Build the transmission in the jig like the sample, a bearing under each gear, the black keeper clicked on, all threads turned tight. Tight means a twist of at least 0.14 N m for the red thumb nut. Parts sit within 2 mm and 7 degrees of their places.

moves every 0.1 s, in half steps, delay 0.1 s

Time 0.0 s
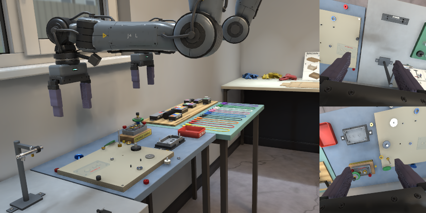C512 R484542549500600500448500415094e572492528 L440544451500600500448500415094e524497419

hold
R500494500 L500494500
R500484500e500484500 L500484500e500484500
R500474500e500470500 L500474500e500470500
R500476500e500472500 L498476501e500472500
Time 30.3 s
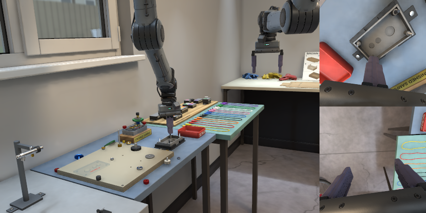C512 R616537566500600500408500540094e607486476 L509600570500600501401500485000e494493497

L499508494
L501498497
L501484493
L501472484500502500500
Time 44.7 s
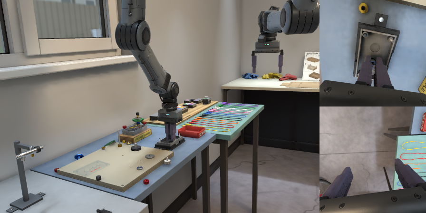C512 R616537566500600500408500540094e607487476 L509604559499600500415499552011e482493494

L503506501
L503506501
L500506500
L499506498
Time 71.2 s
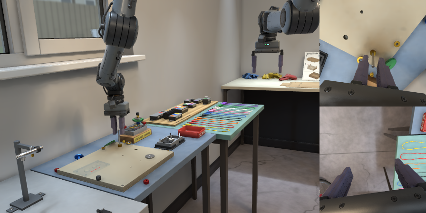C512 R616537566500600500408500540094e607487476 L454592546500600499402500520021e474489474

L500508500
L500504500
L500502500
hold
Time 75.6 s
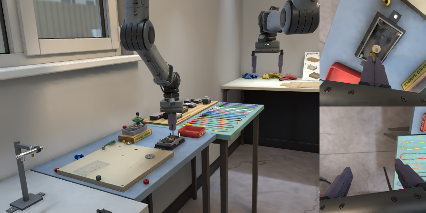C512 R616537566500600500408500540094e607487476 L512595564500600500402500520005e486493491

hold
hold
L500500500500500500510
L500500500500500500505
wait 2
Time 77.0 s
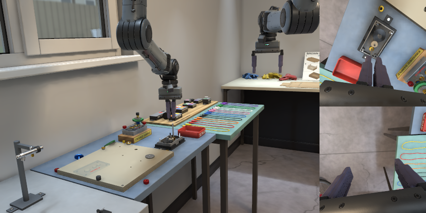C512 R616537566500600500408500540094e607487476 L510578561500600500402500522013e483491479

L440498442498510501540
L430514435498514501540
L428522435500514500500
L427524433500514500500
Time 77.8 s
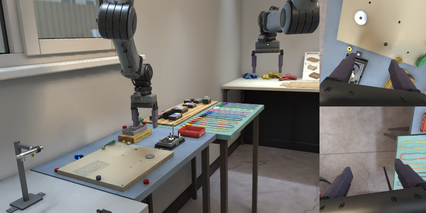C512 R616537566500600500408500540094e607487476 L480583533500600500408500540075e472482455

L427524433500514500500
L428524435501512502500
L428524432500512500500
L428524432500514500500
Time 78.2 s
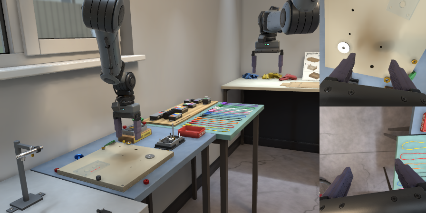C512 R616537566500600500408500540094e607487476 L464589517499600500413499549075e464475449

L427522433500514500500
L428522432500512500500
L430524435500510500500
L434526438500510500500
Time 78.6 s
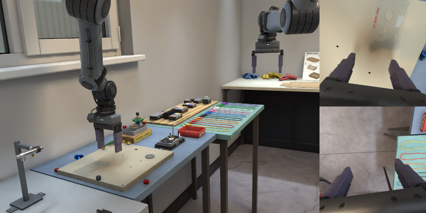C512 R616537566500600500408500540094e607487476 L448594502500600500418500557075e457470446

L446524450
L464520466500502500500
L483514482
L493506494
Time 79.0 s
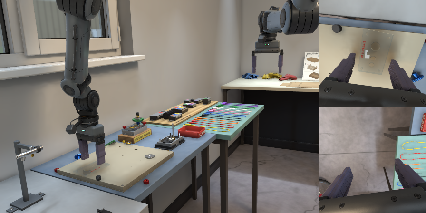C512 R616537566500600500408500540094e607487476 L438599492500600500420500561075e454469448

hold
hold
hold
L503514501
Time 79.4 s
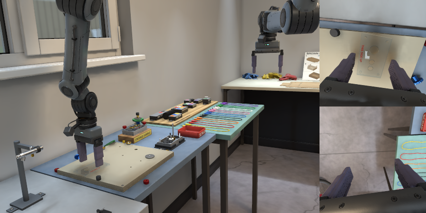C512 R616537566500600500408500540094e607487476 L437599492500600500420500560075e453469448

L503524501
L501522502
L498514501
L500508500
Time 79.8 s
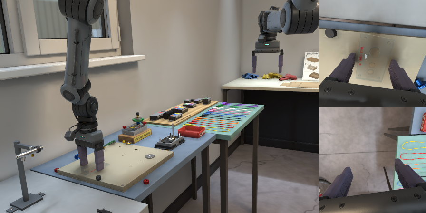C512 R616537566500600500408500540094e607487476 L437604492500600500420500560075e454472451

L502504499
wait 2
L500500500500500500460
L500500500500500500460
L500500500500500500460
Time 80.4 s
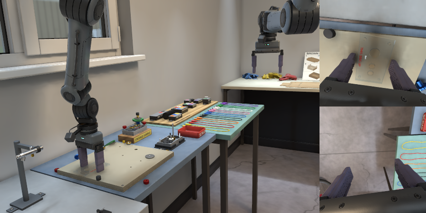C512 R616537566500600500408500540094e607487476 L437604492500600500420500560075e454472451

hold
L500500500500500500460
L500500500500500500490
L500500500500500500490
L500500500500500500490
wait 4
L508486507
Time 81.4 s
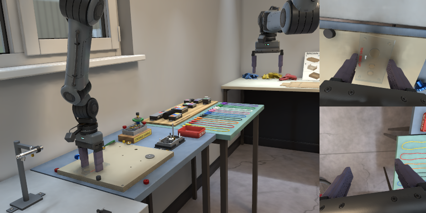C512 R616537566500600500408500540094e607487476 L437604492500600500420500560065e454472451

L519470518
L538464535
L558462553
L569462563500498500500e527508492
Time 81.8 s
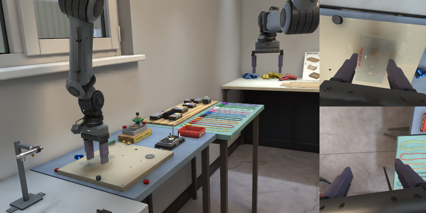C512 R616537566500600500408500540094e607487476 L445597500500600500420500560065e456470448

L572464565500496500500
L575464566500496500500
L573464567
L572464565500498500500
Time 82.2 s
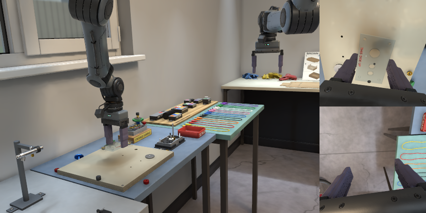C512 R616537566500600500408500540094e607487476 L462589514499600500419499558065e462474449

L575464566500496500500
L573466567500496500500
L573466567500498500500
L573464567500498500500
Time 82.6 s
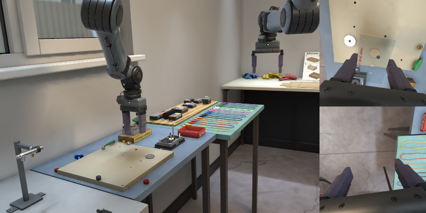C512 R616537566500600500408500540094e607487476 L478581529499600500417499556065e468480454

L574464565500496500500
L572464565500496500500
L572466565500496500500
L572470565
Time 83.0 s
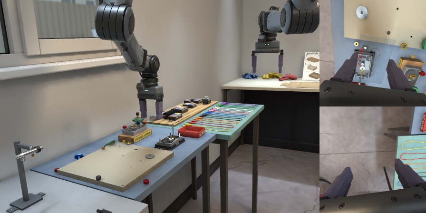C512 R616537566500600500408500540094e607487476 L494573544499600500416499554065e474486464

L569478563500498500500
L558500553
L543524540502498499500
L524552522
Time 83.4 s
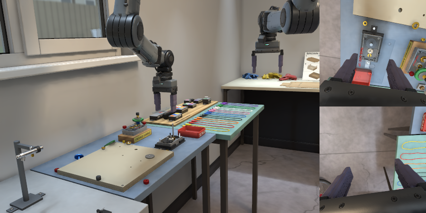C512 R616537566500600500408500540094e607487476 L507573556499600500415499553065e478490476

L508574507499498498500
L500586500
L500588500
L500568500
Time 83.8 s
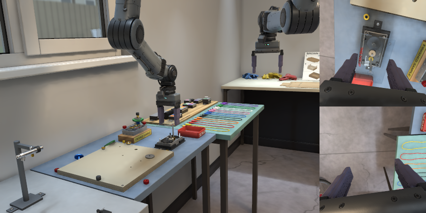C512 R616537566500600500408500540094e607487476 L508591557499600499414500552065e477492486

L500544500
L500520500
hold
L500500500
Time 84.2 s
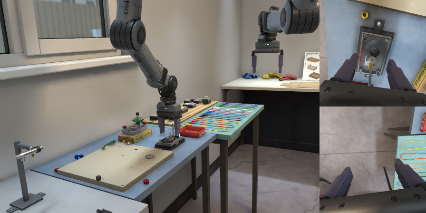C512 R616537566500600500408500540094e607487476 L508597557500600500415500552065e478492489

hold
hold
L500502500
L500506500
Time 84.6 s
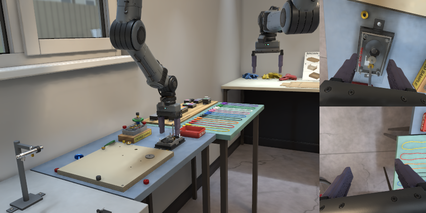C512 R616537566500600500408500540094e607487476 L508597557500600499415500552065e478492489

L500506500
L500504500
L500506500
L500506500
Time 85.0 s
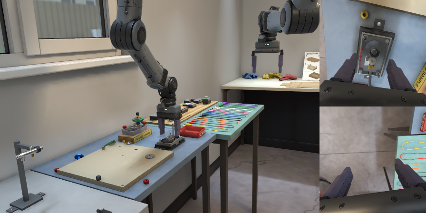C512 R616537566500600500408500540094e607487476 L508599557500600499415500552065e478492490

L500506500
hold
hold
hold
L500504500
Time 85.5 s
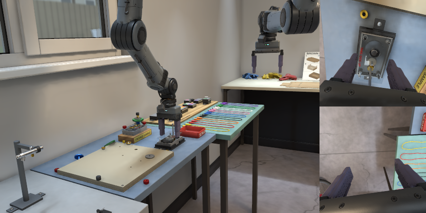C512 R616537566500600500408500540094e607487476 L508600557500600500415500552065e479492490

L500506500
L500508500
L500510500
L500510500
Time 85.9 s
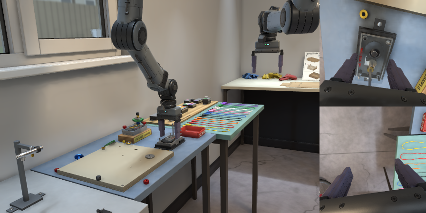C512 R616537566500600500408500540094e607487476 L508601557500600499415500552065e479492492

L500508500
hold
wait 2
L500500500500500500510
L500500500500500500506
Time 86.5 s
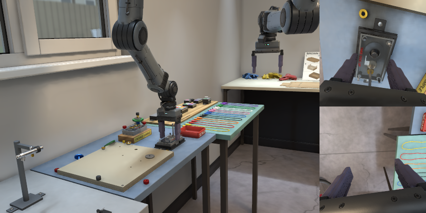C512 R616537566500600500408500540094e607487476 L508603557500600500415500552065e479492492

hold
hold
L497490499
L493470499
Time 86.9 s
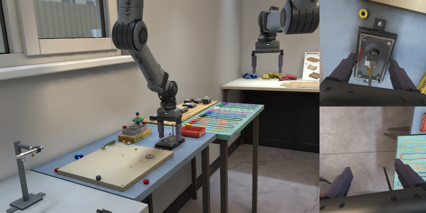C512 R616537566500600500408500540094e607487476 L508602557500600499415500552071e479492492

L477460498501498502500
L455464494500496500500
L432476492500492500464
L413490490500490500500
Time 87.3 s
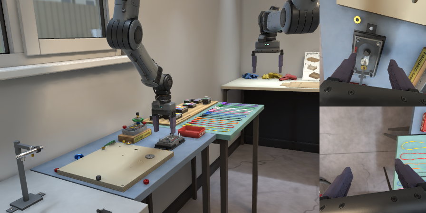C512 R616537566500600500408500540094e607487476 L499594556499600500413499549057e475491484

L402502488500488500500
L397510488500488500500
L400514489500488500500
L405514491500490500500
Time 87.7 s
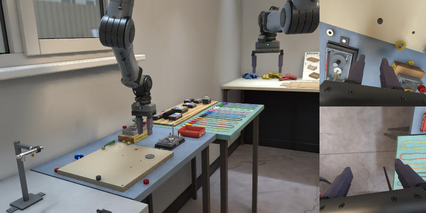C512 R616537566500600500408500540094e607487476 L476596553500600500409500541035e470489481

L421514491500492500500
L446516492
L471512496500498500500
L489506501
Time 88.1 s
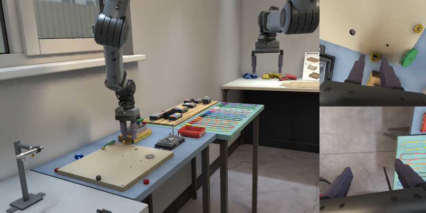C512 R616537566500600500408500540094e607487476 L464599552500600500407500537035e466489482

hold
hold
hold
L502512499
L502522499
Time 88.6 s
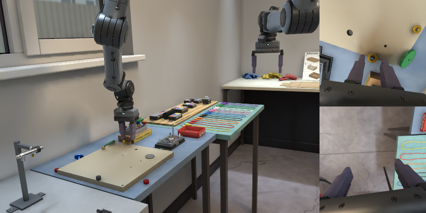C512 R616537566500600500408500540094e607487476 L463599552500600500407500537035e466489483

L503520501
L500512500
L499508498
L500506500
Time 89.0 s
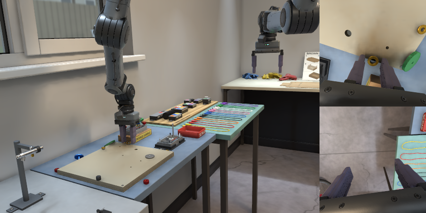C512 R616537566500600500408500540094e607487476 L463603552500600500407500537035e467489485

hold
hold
L500500500500500500465
hold
hold
